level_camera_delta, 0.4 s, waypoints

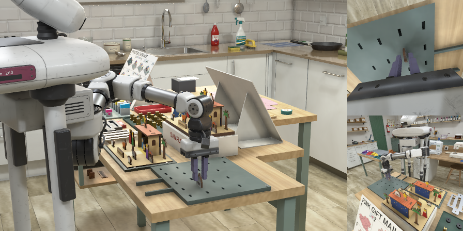R 74 587 1525, 0 100 0, -93 0 -37, 20. Base. Camera 1483, 0 25 97, 100 1 0

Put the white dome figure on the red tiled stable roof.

R499508499500500500480 B500500500
